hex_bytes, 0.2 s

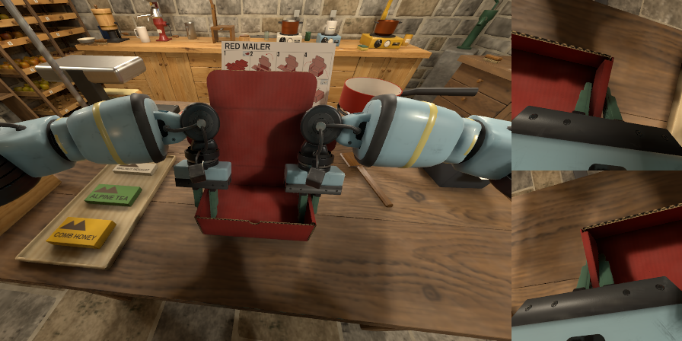R 115 358 195, -3 90 -43, -100 0 7, 9. L -115 361 212, -3 91 -42, -100 0 7, 20. Base. Head 0 46. Camera 390, 0 72 69, 100 0 0

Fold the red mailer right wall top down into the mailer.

7CE803867800800800EB581B7F87917FE7A27F3B6A800800800800800
